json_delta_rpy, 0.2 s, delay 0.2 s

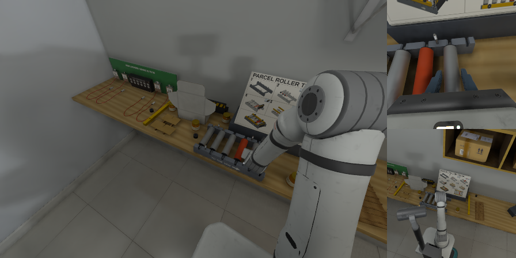R 538 161 53, 72 4 -69, 5 -100 0, 43. Base. Head 32 45. Camera -7 193 689, 60 37 -71, 53 -85 0

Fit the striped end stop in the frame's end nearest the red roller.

{"arm": {"position": {"x": 4.3, "y": -22.1, "z": 27.8}, "rotation": {"roll": 0.3, "pitch": -0.4, "yaw": -2.2}}}
